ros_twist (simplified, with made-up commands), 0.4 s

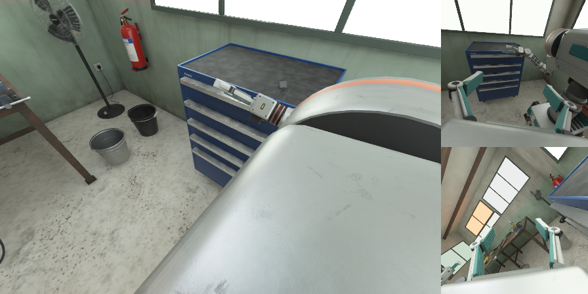R 449 -504 211, 98 11 19, 21 -76 -61, 104. L 531 91 304, -28 -93 -24, -94 32 -11, 144. Camera 126 -64 495, 42 -55 -72, -79 -61 0

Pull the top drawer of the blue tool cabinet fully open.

right_twist: {linear: {x: 0.006, y: -0.002, z: -0.026}, angular: {x: 0.16, y: -0.06, z: -0.14}}
right_gripper: {position: 0.104}
left_twist: {linear: {x: 0.000, y: -0.001, z: 0.000}, angular: {x: 0.00, y: 0.00, z: 0.00}}
left_gripper: {position: 0.144}
